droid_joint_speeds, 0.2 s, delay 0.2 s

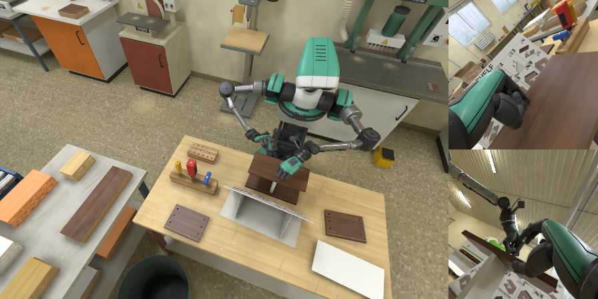R joints 97 74 -117 128 -97 -54 155, 489 -102 191, 77 62 -15, 3 21 98, 46, tips 15 16 124, 24 77 125, 6 77 125, -10 40 66, -22 39 59. L joints 108 31 -88 91 -113 46 -145, 634 -36 190, 24 -19 -95, -77 56 -31, 0, tips 21 -44 80, 18 -45 124, 6 -43 74, -10 -41 66, -22 -39 60. Torso joints 176. Base. Camera 1307 -121 1209, -57 -19 -80, -34 94 3

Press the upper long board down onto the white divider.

[0.00, 0.00, 0.00, 0.00, 0.00, 0.00, 0.00, 0.52, 0.000, 0.000, 0.000, 0.000, 0.000, 0.000, 0.000, 0.000, 0.000, 0.000, 0.000, 0.000, 0.000, 0.000, 0.000, -0.02, -0.01, -0.01, -0.03, -0.01, -0.02, -0.01, 1.00, 0.000, 0.000, 0.000, -0.002, -0.007, 0.001, 0.000, 0.000, 0.000, 0.000, 0.000, 0.000, 0.000, 0.000, 0.000, -0.001, 0.000, 0.000, 0.00]
